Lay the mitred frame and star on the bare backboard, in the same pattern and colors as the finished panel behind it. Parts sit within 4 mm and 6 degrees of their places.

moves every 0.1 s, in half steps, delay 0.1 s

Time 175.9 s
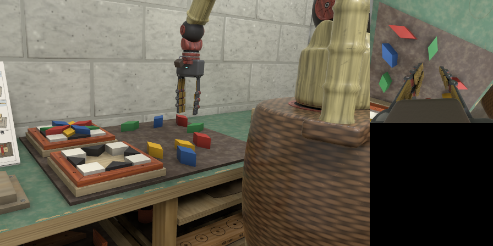C513 R509551537500600498588500452047e546402469

R535526544
R518530519502496499500
R507528503
R502520499
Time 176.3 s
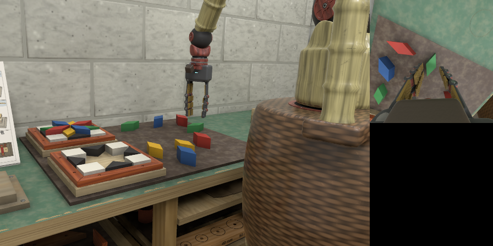C513 R516557546500600498590499457047e549408476

hold
hold
hold
hold
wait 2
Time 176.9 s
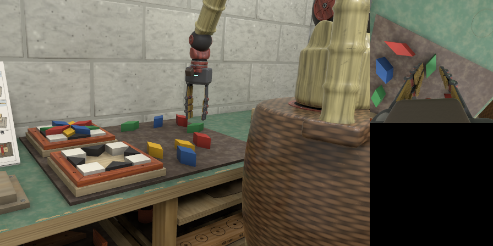C513 R516559546500600499590499457047e549410477

R498500494
hold
hold
hold
hold
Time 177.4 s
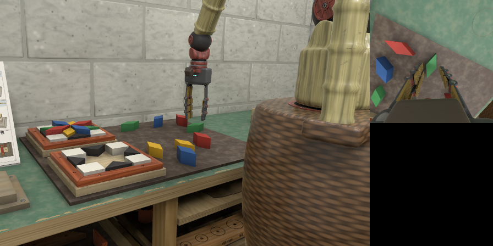C513 R515559545500600499590499457047e548410477

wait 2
R500506497
R500514497
R502522496
R500524497
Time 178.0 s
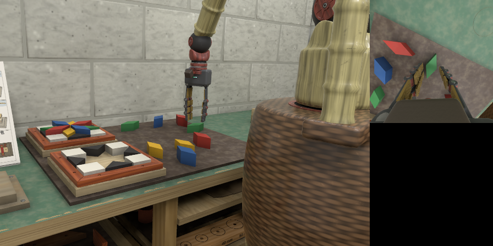C513 R515561545500600499590499457047e548411478

R500522497
R500518497
R502512496
R500506497
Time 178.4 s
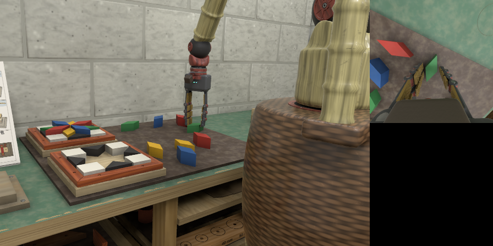C513 R515565545500600499590499457047e547414479

hold
hold
R500498497501500502478
hold
hold
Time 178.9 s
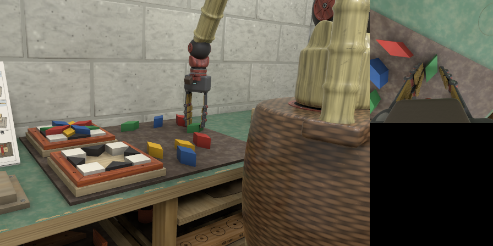C513 R515566545500600499590500457047e547414480

hold
hold
hold
hold
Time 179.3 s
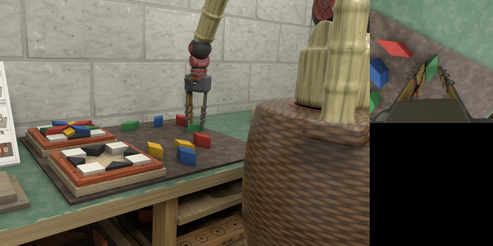C513 R515566545500600499590500457034e547414480

hold
hold
hold
R502488496
R502472496
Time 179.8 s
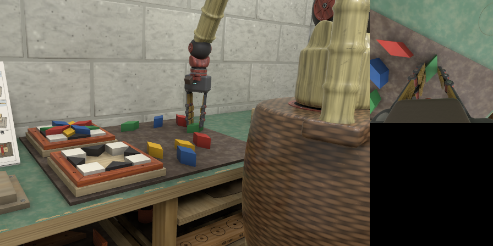C513 R515566545500600499590500457034e547414480

R500452497
R500442493
R493442483500502500500
R486452466499506498500
